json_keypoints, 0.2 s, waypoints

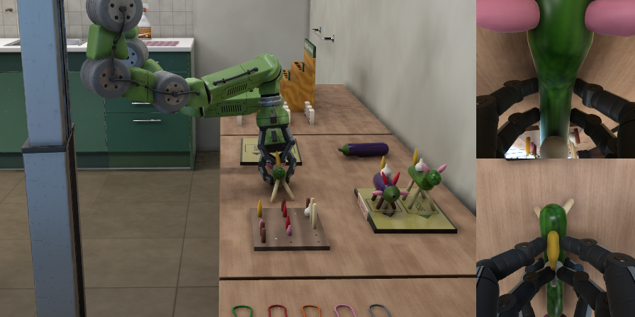R 516 -74 112, 9 -14 -99, -99 11 -11, 13, tips 18 -16 146, 18 13 146, -18 8 146, -18 -8 146. L 534 -23 34, 3 -56 -83, 99 -12 11, 28, tips 19 22 146, 18 -22 146, -18 -22 146, -18 22 146. Base. Camera 142 -1916 646, 14 95 -27, 99 -14 0
{"right": {"points": [504.2, -57.5, 230.3, 531.9, -76.1, 113.8, 499.3, -72.4, 110.1], "thumb": [17.8, -16.0, 146.3], "index": [18.4, 13.1, 146.1], "middle": [-18.4, 8.3, 145.7], "ring": [-18.4, -8.3, 146.0]}, "left": {"points": [530.4, 44.0, 133.3, 557.9, -25.6, 36.4, 510.1, -19.9, 30.8], "thumb": [18.7, 22.2, 145.9], "index": [18.4, -22.2, 145.9], "middle": [-18.4, -22.4, 145.7], "ring": [-18.4, 22.0, 146.0]}, "base": [0.0, 0.0, 0.000]}

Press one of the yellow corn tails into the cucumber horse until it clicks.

{"right": {"points": [505.2, -53.3, 237.6, 534.1, -72.0, 121.3, 499.0, -68.0, 117.4], "thumb": [17.8, -16.2, 146.3], "index": [18.4, 14.7, 146.1], "middle": [-18.4, 8.9, 145.7], "ring": [-18.4, -9.0, 146.0]}, "left": {"points": [530.0, 43.3, 133.8, 550.4, -25.1, 35.8, 517.1, -21.4, 32.2], "thumb": [18.7, -0.2, 136.4], "index": [18.4, 9.9, 130.5], "middle": [-18.4, 9.5, 131.2], "ring": [-18.4, -10.5, 130.5]}, "base": [-0.3, -0.1, 0.000]}
